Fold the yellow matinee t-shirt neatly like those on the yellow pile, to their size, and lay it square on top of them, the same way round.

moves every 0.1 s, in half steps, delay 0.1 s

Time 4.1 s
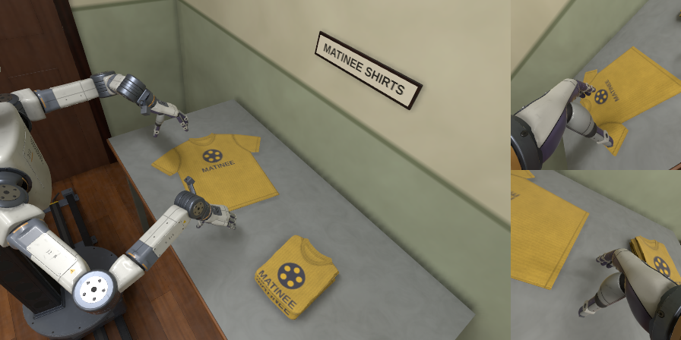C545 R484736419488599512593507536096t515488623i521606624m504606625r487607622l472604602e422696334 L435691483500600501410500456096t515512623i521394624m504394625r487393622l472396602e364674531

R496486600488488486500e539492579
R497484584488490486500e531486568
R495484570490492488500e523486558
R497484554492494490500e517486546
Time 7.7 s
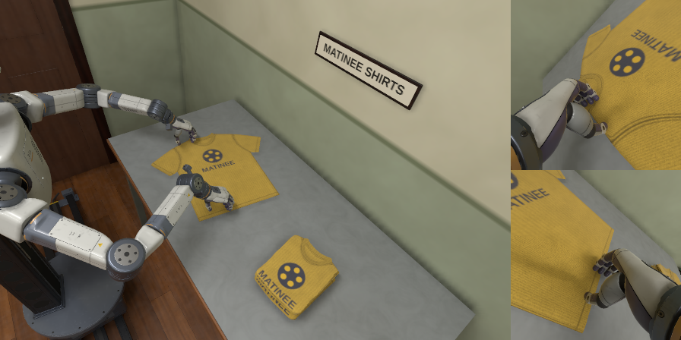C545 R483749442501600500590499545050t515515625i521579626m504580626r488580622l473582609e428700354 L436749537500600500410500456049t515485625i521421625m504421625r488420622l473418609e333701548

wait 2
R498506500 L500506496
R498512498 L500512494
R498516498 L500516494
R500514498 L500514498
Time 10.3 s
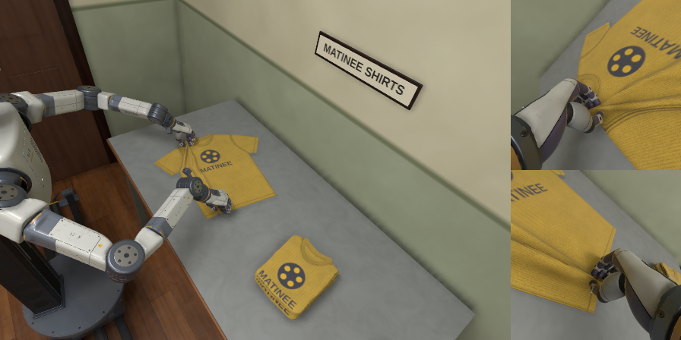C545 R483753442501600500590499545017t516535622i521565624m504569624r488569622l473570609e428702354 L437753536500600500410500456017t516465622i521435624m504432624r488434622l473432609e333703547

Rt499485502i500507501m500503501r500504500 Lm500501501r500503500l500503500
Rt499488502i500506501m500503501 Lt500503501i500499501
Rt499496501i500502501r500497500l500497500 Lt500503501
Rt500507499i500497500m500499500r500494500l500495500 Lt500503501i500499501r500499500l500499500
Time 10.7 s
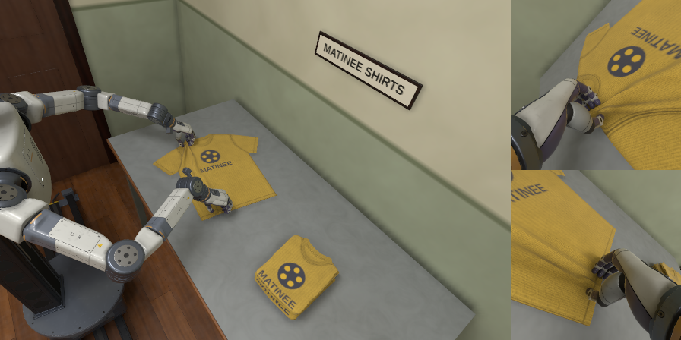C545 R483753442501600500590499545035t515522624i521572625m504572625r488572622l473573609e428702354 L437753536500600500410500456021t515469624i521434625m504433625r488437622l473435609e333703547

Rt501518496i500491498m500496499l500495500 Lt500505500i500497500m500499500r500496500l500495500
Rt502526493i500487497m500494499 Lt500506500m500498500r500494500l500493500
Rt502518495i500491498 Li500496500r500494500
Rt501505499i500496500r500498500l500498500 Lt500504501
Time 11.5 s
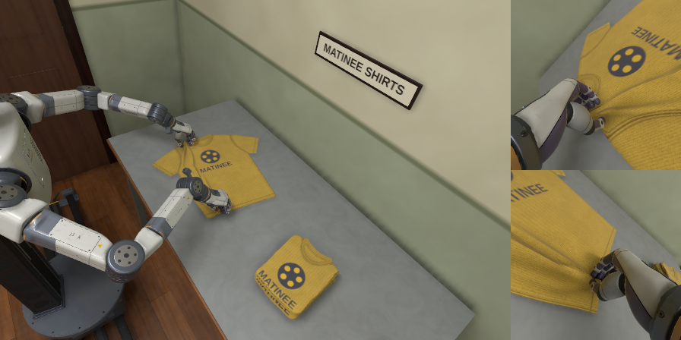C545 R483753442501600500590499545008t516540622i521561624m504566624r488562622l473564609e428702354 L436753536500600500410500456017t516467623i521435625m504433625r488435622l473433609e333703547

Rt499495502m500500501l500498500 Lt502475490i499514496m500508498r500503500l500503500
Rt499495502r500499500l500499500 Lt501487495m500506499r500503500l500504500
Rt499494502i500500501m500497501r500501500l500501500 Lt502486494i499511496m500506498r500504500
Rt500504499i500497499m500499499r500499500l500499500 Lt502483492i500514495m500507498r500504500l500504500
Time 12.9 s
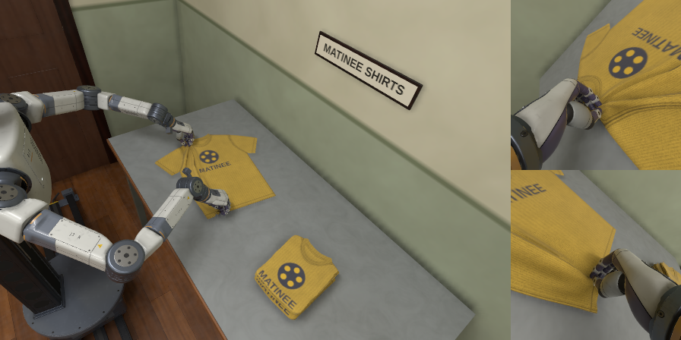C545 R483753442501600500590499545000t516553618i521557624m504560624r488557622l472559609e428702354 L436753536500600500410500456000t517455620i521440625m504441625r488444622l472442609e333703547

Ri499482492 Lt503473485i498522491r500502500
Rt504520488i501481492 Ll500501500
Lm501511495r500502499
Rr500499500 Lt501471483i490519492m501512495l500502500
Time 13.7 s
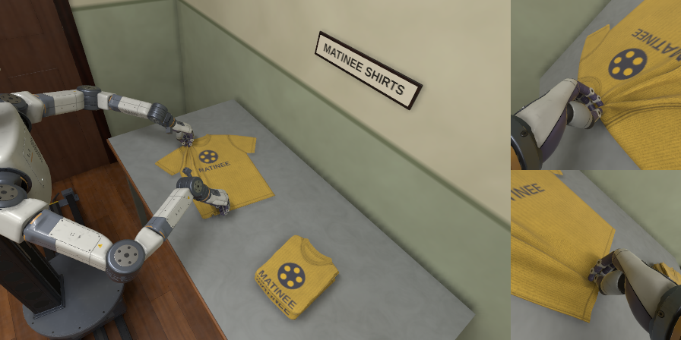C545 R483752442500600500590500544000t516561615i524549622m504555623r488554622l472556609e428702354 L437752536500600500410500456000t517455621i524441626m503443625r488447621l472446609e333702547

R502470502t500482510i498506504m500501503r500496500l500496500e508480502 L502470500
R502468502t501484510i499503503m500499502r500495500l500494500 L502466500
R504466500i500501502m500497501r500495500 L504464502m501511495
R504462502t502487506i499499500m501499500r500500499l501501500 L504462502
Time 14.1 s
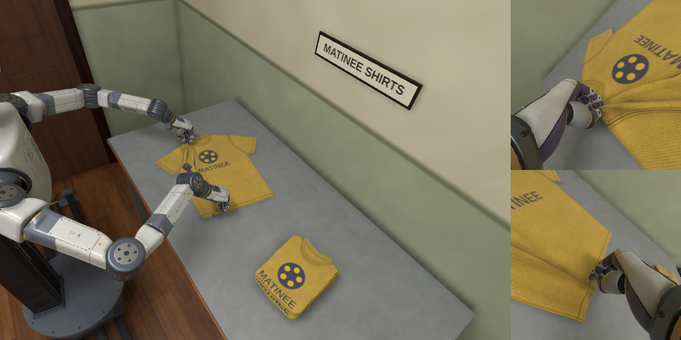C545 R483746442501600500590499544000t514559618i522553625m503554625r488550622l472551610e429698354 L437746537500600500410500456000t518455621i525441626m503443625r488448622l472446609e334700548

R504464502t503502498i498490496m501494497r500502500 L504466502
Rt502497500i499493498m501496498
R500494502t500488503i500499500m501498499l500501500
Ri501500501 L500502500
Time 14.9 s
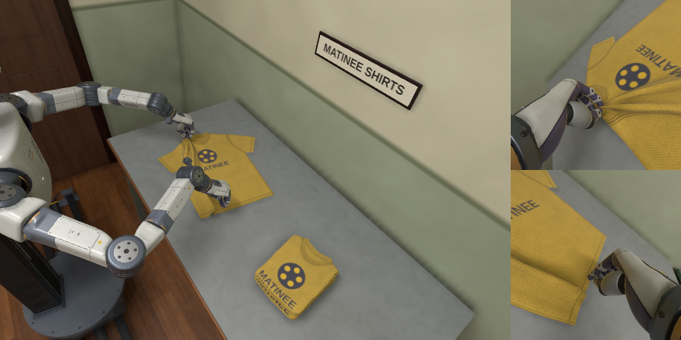C545 R484740442501600500590499544000t514555617i524552626m503551625r488551622l473554609e430696354 L438740537500600500410500456000t518455621i525441626m503443625r488448622l472446609e335698548

R492500504t498470504i501517503m499515501r500516501l500514500
R494500504500500500500t497473504i501514502m499516502r500511500l500509500
R492502504t499482501i501514501m501514501r500511500l500510500
R492504506t501491501i499509499m501508500r500508499l500509500
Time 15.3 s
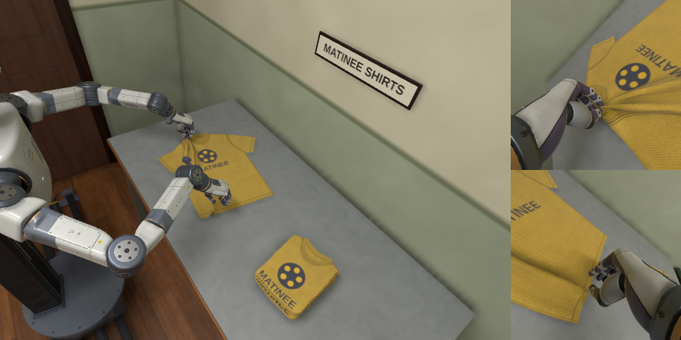C545 R483740443500600500590500544023t512527621i524565629m503566626r488566622l472567610e430697355 L438740537500600500410500456000t518455621i525441626m503443625r488448622l472446609e335698548

R492502506t502483502i499518500m501516500r500518500l499519500
R492502506i498516498m500513499l501515500
R492504504i499514498l501510499
R492506504i499506498
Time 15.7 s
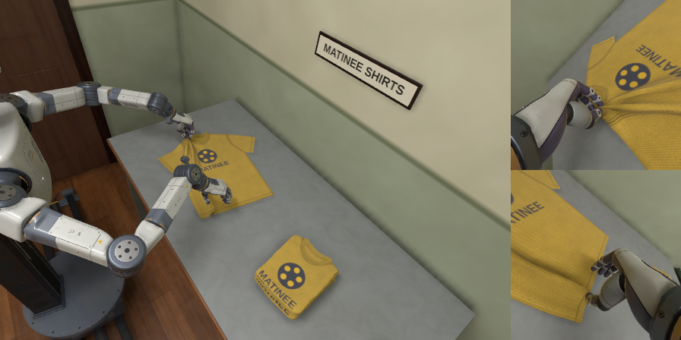C545 R481741444500600500590500544057t513510623i523582628m504582626r488583622l472586610e430697355 L438740537500600500410500456000t518455621i525441626m503443625r488448622l472446609e335698548

R492506504i499501498
R494508504t501500501
R494510504
R496512504t501501501i499500499
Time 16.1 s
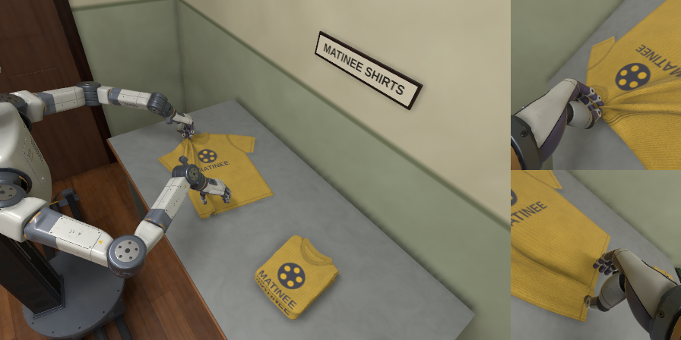C545 R479742445500600500590500544061t514508623i522585626m504584625r488585622l473587609e429698355 L438740537500600500410500456000t518455621i525441626m503443625r488448622l472446609e335698548

R496514504
R498518502
R498520500
R500520500
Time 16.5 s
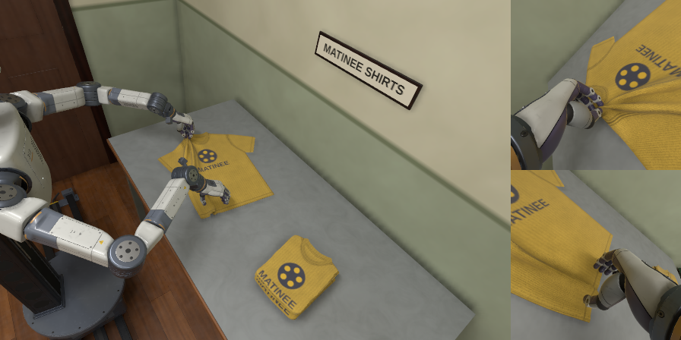C545 R479746446500600500590500544060t515509624i521585625m504584625r488585622l473587609e429700356 L438740537500600500410500456000t518455621i525441626m503443625r488448622l472446609e335698548

R500522500
R500522500
R500522500
R500518500 Lm502511495r500501500l500501500
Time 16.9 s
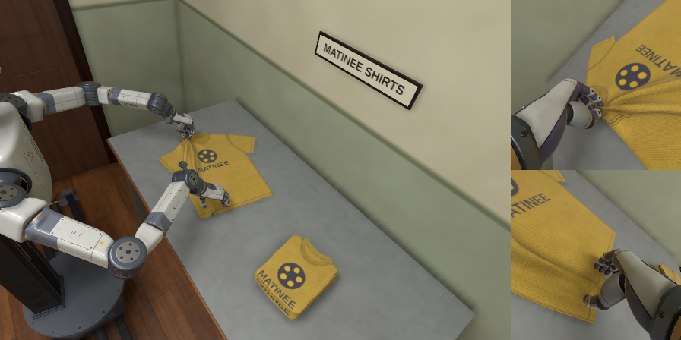C545 R479750446500600500590500544060t515509624i521585625m504584625r488585622l473587609e428702356 L438740537500600500410500456000t518453621i525442626m503444625r488448622l472446609e335698548

R500514500 Li494522490
R500510500 Lt503473484
R500508500 Li494522490
hold
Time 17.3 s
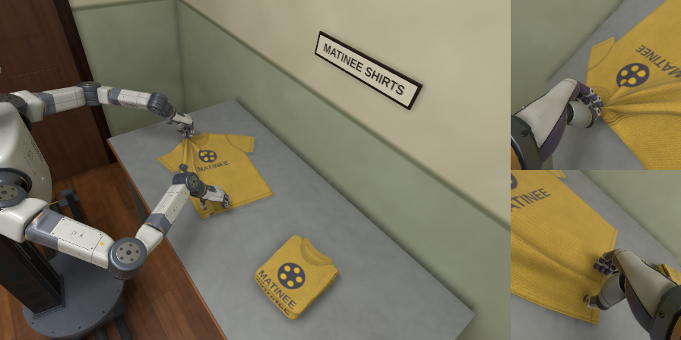C545 R479753446500600500590500544060t515509624i521585625m504584625r488585622l473587609e428703356 L438740537500600500410500456000t517452620i525442626m504445624r488449622l472447609e335698548

Li495523490m500510495l500501500
Lr500501500
Rm501501501
Li499525489
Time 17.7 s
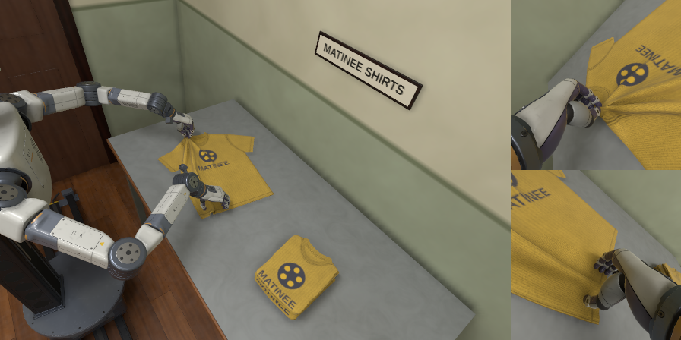C545 R479753446500600500590500544060t515509624i521585625m504584625r488585622l473587609e428703356 L438740537500600500410500456000t515451620i519440626m503445624r488450622l472448609e335698548

Ri500500501
Rt501500501
hold
Rm500501500
Rt501499500i500502499r500499500l500499500
Rt500504500i500499500m500499500r500495500l500495500 Lt503477487i499523490m502509496
Rt501509499i500497500m500497500 Lt502483491i499520492m502507497
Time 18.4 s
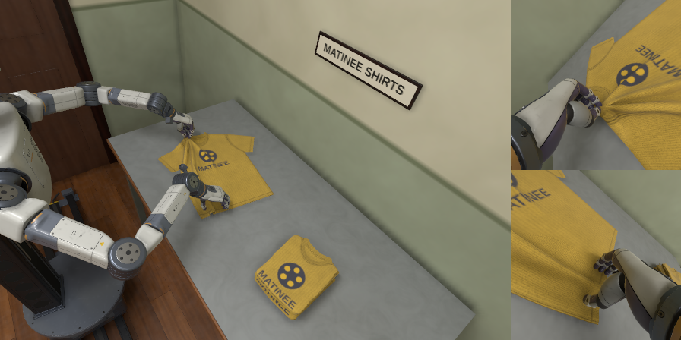C545 R479753446500600500590500544061t515509625i521585625m504584625r488584622l473586609e428703356 L438740537500600500410500456000t516451620i521440626m503445624r488450622l472448609e335698548

Rt501512499i500495500m500496500 Lt502488494i500517494m501506498
Rt501511499i500494500m500495500r500497500l500498500 Lt501491496i501515495m501505498
Rt500510499i500493499m500494499r500496500l500496500 Lt500493497i499514495
Rt500508499i500493499m500493499r500494500l500494500 Lt500494498i498513496m500504498
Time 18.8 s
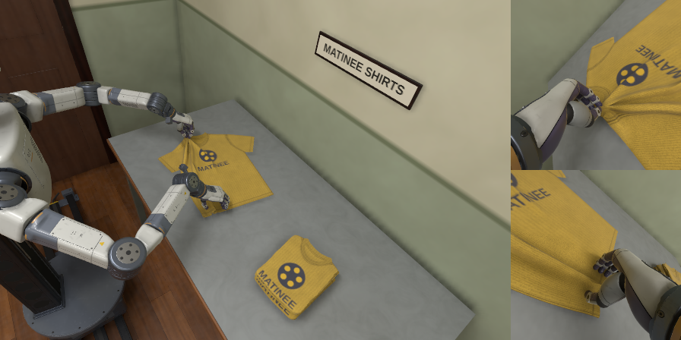C545 R479753446500600500590500544045t516520624i521580626m504580625r488579622l473581609e428703356 L438740537500600500410500456000t517452621i522440626m504445625r488450622l472448609e335698548

Rt500507499i500493499m500494499r500494500l500494500 Lt499495498i498512496
Rt500506499i500494500m500495500r500494500l500495500
Rt500505499i500495500m500495500r500495500l500495500 Lt500496499m501503499
Rt500504499i500496499m500496500r500496500l500496500 Li500511496
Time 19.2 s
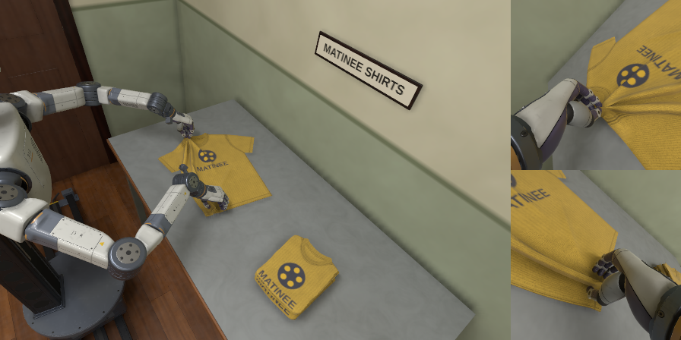C545 R479753446500600500590500544029t516528623i521573625m504573624r488572622l473574609e428703356 L438740537500600500410500456000t516453621i521441627m503445625r488450622l472448609e335698548

Rt500504499i500496499m500496500r500496500l500496500
Ri500496500m500497500l500497500
Rt500503500r500497500l500497500 Lt499496499
Ri500497500m500498500 Li498510497
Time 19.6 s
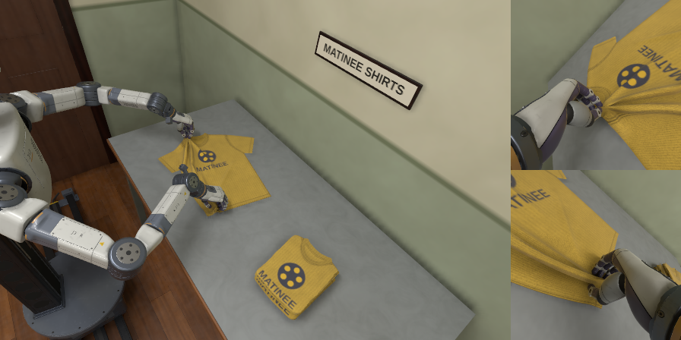C545 R479753446500600500590500544021t516532622i521568624m504568624r488567622l473569609e428703356 L438740537500600500410500456000t517453622i522441626m504445625r488450622l472448609e335698548

Rt500503500i500497500m500497500r500498500l500498500
Rt500503500i500497500r500498500l500498500
Ri500497500r500497500l500497500 Li499511496r500501500l500501500
Rt500503499i500497499m500497500r500497500l500497500
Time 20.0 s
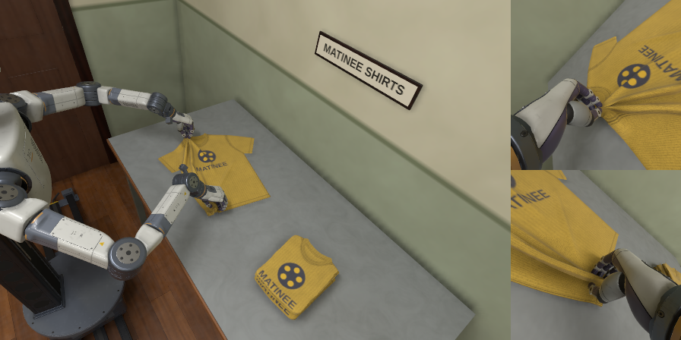C545 R479753446500600500590500544014t516536622i521565625m504565624r488564622l472566609e428703356 L438740537500600500410500456000t517453622i521440627m504445625r488450622l472448609e335698548

Ri500497499l500497500
Rr500498500
R500502500t500502500i500498500
Rm500499500l500499500
hold
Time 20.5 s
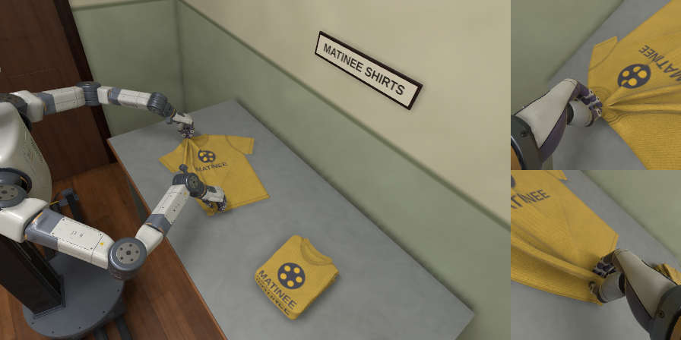C545 R479753446500600500590500544009t516538622i521563624m505562624r488561622l472563609e428703356 L438740537500600500410500456000t517453622i521441627m504445625r488451622l472449609e335698548

Rt500502500i500498500m500498500r500499500l500499500
Rr500498500l500499500
Rt500502500i500497500l500499500
Rt500503499m500498500l500498500
Rt500504499i500496499r500499500 Lt500495498i499512496m500504498
Rt500506499i500496499m500497500r500498500l500498500 L498508500t500494497
Rt500505499i500496499 L496516500t500493497
Rt500505499i500496499l500499500 L496524500
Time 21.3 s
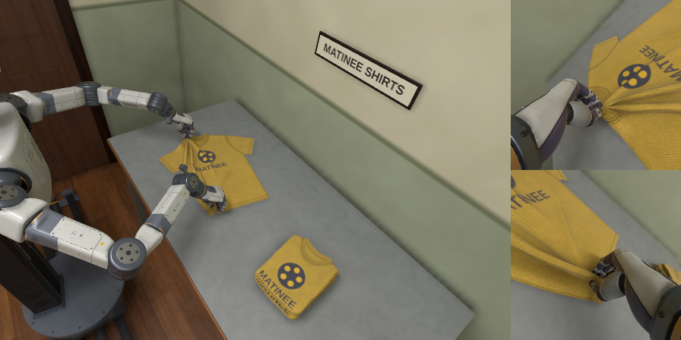C545 R479753446500600500590500544004t516541622i521561624m505559624r488558622l472560609e428703356 L437741537500600500410500456000t517453622i522441627m504445625r488451622l472449609e334699548

Rt500506498i500495499m500497500r500498500l500498500 L498526502i499512496
L500528500
Ri499495499 L500528500
Rt500507498i499494499m500497499r500499499l500499500 L502522500
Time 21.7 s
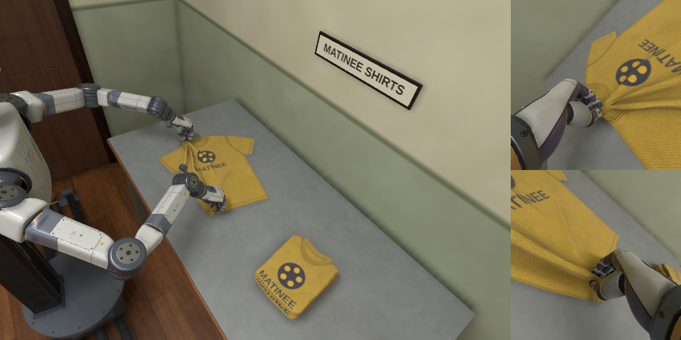C545 R479753446500600500590500544003t516541622i521560624m505558625r488556622l472558609e428703356 L437747537500600500410500456000t517453622i522441627m504445625r488451622l472449609e334701548

L502516500
Rr500499500l500499500 L500510500t499498499i499509497m500502499r500497500l500497500
Rt501508497i500494498m500497499r500498500l500498500 Lt499507501i499503498m500497499r500492500l501494500
Rm500496499 Lt498514503i499498499m500493500r500487501l500489500
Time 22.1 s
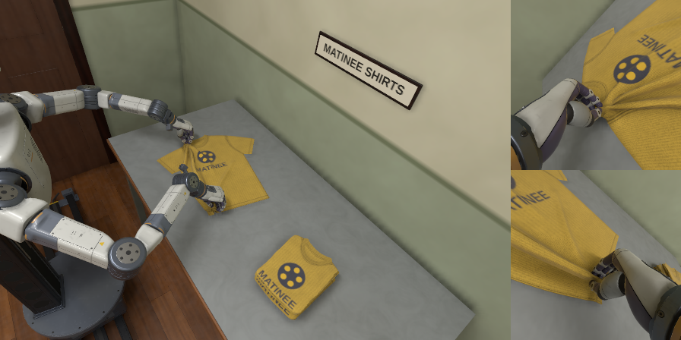C545 R479753446500600500590500544003t516541623i521559625m504557625r488555622l472557609e428703356 L437750537500600500410500456000t517454622i522441627m504445625r488449622l472447609e333702547

Lt498514502i499496499m501492500r500489500l500492500
Ri500494498 Lt499511502i500495500l500493500
Lt500504500m500498500l500496500
hold
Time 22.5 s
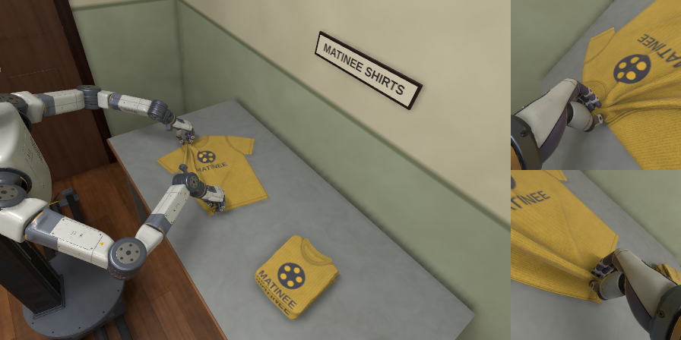C545 R479753446500600500590500544002t516540623i521559625m504557625r488554621l472555609e428703356 L437750537500600500410500456016t515469624i521438625m504437625r488437622l472437609e333702547

Lt500504500i500495500m500496500r500496500l500494500
Lt500507500i500492500m500493500r500492500l500492500
Lt500505500i500495500m500495500r500495500l500495500
L500498500t500512500i500489500m500488500r500488500l500488500
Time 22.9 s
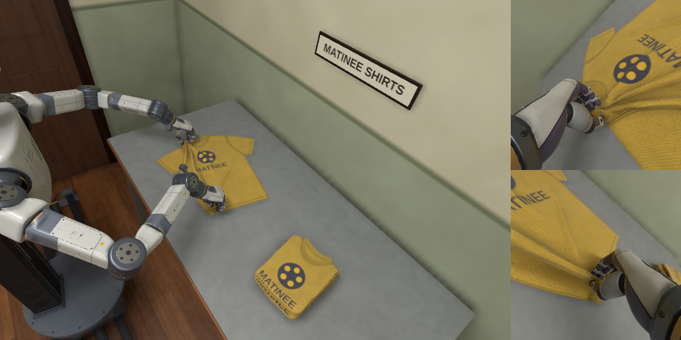C545 R479753446500600500590500544002t516540623i521559625m504557625r488554621l472555609e428703356 L437750537500600500410500456026t515473624i521432625m504433625r488432622l472430609e333702547

Lt500504500i500497500m500496500r500496500l500496500
L502496500t500514500i500486500m500486500r500487500l500486500
Lt500511500r500490500
Lm500491500
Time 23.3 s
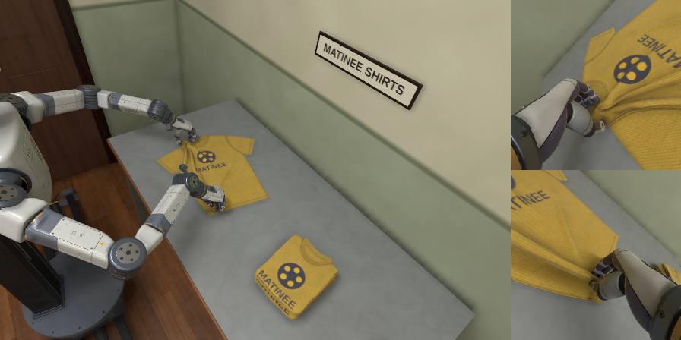C545 R479753446500600500590500544002t516540623i521559625m504557625r488554621l472555609e428703356 L437749537500600500410500456047t515484624i521422626m504421625r488421622l472418610e334702547

hold
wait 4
L500500500
L500498500
hold
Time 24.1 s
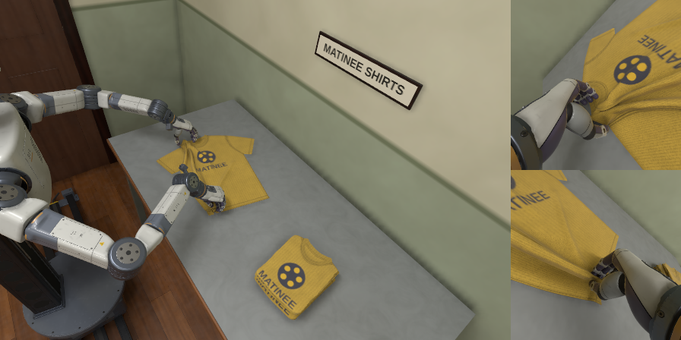C545 R479753446500600500590500544002t516540623i521559625m504557625r488554621l472555609e428703356 L437749537500600500410500456060t515491624i521416625m504416625r488415622l472413610e334702547

hold
hold
L504498492
L508498486
L512502484
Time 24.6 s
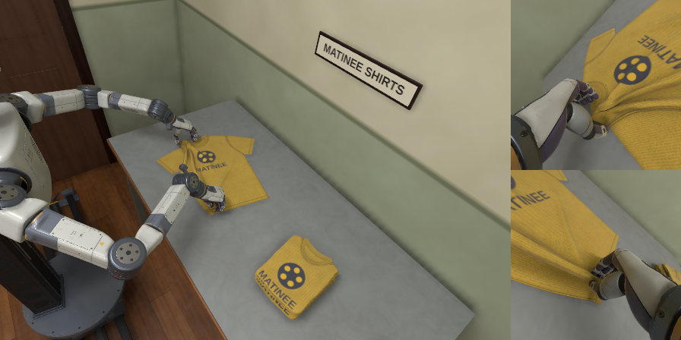C545 R479753446500600500590500544002t516540623i521559625m504557625r488554621l472555609e428703356 L437748536500600500410500456060t515491624i521416625m504416625r488415622l472413610e335702547

L510508488
L508514492
L504518496
L502518498
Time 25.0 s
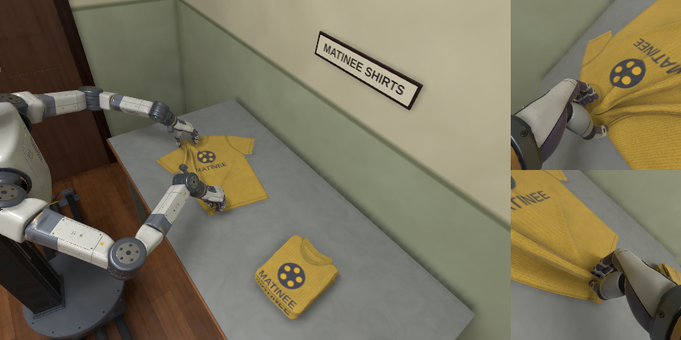C545 R479753446500600500590500544002t516540623i521559625m504557625r488554621l472555609e428703356 L439750534500600500410500456060t515491624i521416625m504416625r488415622l472413610e336703546

L500516500
L500510500
L500506500t500503500i500497500m500497500r500497500l501498500
L498504498
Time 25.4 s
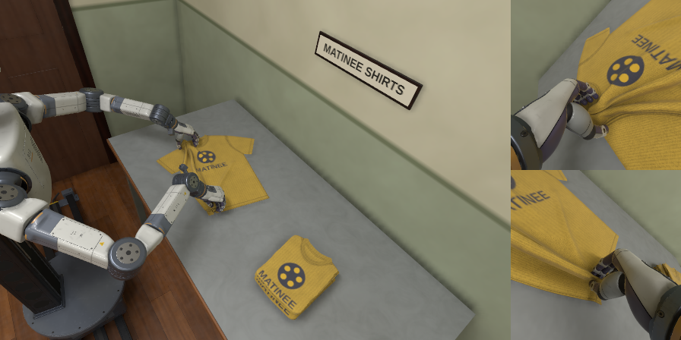C545 R479753446500600500590500544002t516540623i521559625m504557625r488554621l472555609e428703356 L439753534500600500410500456060t515491624i521416625m504416625r488415622l472413610e336704545

L496504498t500505500i500495500m500494500r500495500l500497499
L494504498i500496500m500494500l500497499
L494504498t500505500i500494500m500492500r500495500l499495498
L496504498t500504500i500494500m500493500r500496500l499494498
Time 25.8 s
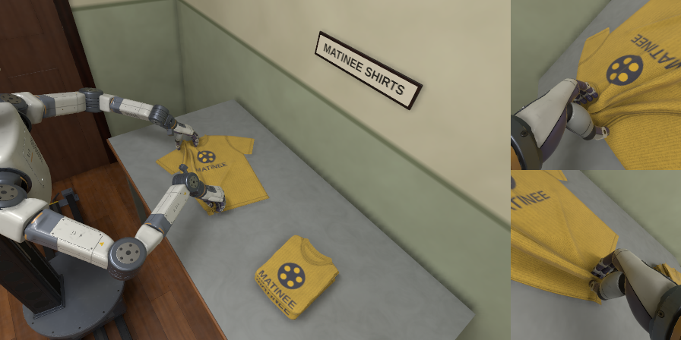C545 R479753446500600500590500544002t516540623i521559625m504557625r488554621l472555609e428703356 L438753533501600500410500456070t515495624i521411625m504410625r487410622l473411609e335704546

L496504498t500506500i500493500m500491500r500495500l499494498
L494504498t500506500i500496500m500493500r500496500l500495498
L494504498t501508500i500496500m500492500r500495500l500495498
L494504498t501507499r500496500l500496498
